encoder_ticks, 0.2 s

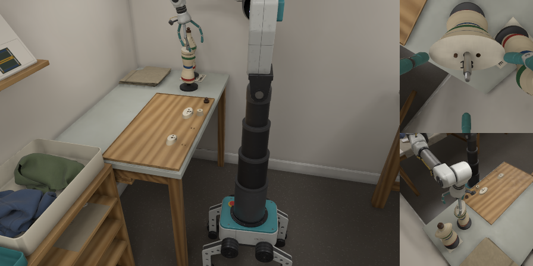R joints 72 81 -76 68 -101 96 -104, 403 -669 1077, -21 -12 -97, 2 -99 12, 124, tips 0 -68 200, 59 34 200, -59 34 200. Torso joints 530. Base. Camera 44 1159 1652, 15 -83 -55, -99 -16 -3
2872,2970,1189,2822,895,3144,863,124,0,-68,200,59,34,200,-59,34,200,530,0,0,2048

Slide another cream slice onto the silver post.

2875,2968,1185,2820,896,3144,863,121,0,-67,199,58,34,199,-58,33,199,530,0,0,2048
